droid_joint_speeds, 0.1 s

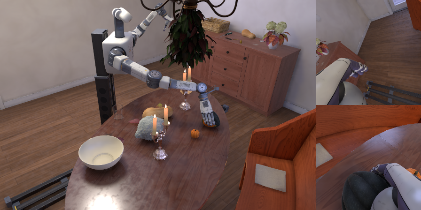R joints 75 26 -78 34 -133 67 -76, 778 -392 23, 28 18 -94, 18 -97 -14, 96, tips 15 -14 122, 21 109 122, 4 111 123, -13 107 121, -28 104 102. L joints -11 83 59 110 89 -102 15, 387 490 363, 0 0 -100, -100 0 0, 96, tips 15 12 123, 21 -106 124, 4 -106 125, -13 -107 122, -28 -104 102. Torso joints 647. Base. Camera 637 -1903 1045, -13 84 -53, 99 15 0

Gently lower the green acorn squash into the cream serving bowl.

[0.00, 0.00, 0.00, 0.00, 0.00, 0.00, 0.00, 0.03, 0.000, 0.000, 0.000, 0.000, 0.000, 0.000, 0.000, 0.000, 0.000, 0.000, 0.000, 0.000, 0.000, 0.000, 0.000, 0.00, 0.00, 0.00, 0.00, 0.00, 0.00, 0.00, 0.00, 0.000, 0.000, 0.000, 0.000, 0.000, 0.000, 0.000, 0.000, 0.000, 0.000, 0.000, 0.000, 0.000, 0.000, 0.000, 0.000, 0.000, 0.000, 0.00]
